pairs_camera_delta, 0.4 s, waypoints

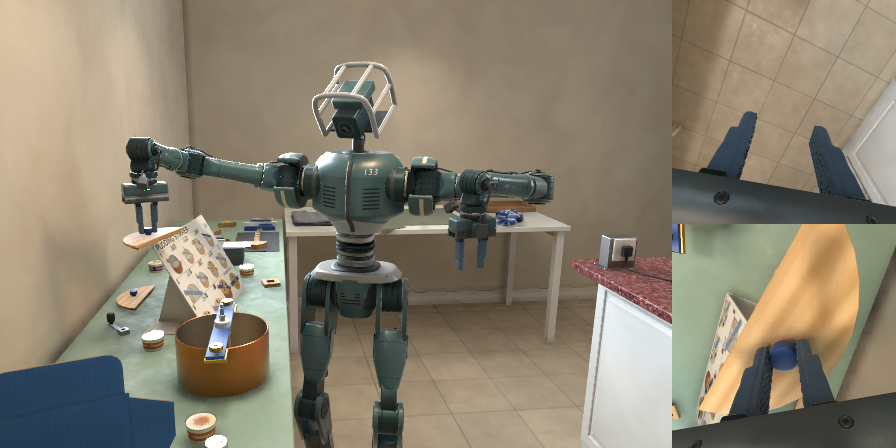R -498 12 1445, 0 98 22, -87 11 -48, 23. L 340 101 1382, 0 98 22, 95 -6 30, 49. Base. Camera 654, 1 -98 -22

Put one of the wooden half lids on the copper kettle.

R: position x=+0 y=+0 z=+0 rotation rx=-0.1 ry=+0.0 rz=+0.0 grip=-23 | L: position x=+0 y=+0 z=+0 rotation rx=+0.0 ry=+0.0 rz=-0.1 | base forward=-4 left=-10 turn_left=+11.9
